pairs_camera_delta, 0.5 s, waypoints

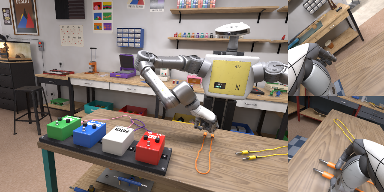R 291 165 779, 8 85 51, 90 16 -41, 12, tips 16 31 122, 18 71 124, 6 47 80, -11 44 71. L 763 -3 525, -5 96 26, 32 -23 92, 104, tips 9 10 133, 25 -112 135, 6 -113 135, -11 -113 131. Base. Camera 382, 5 -96 -26

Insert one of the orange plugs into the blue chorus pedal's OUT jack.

R: position x=-3 y=+20 z=+17 rotation rx=+0.2 ry=-2.7 rz=-0.8 grip=-1 thumb thumb_x=+0 thumb_y=+0 thumb_z=+0 index index_x=+0 index_y=+0 index_z=+0 middle middle_x=+0 middle_y=+0 middle_z=+0 ring ring_x=+0 ring_y=+0 ring_z=-1 | L: position x=+0 y=+0 z=+0 | base forward=+0 left=+0 turn_left=+0.0
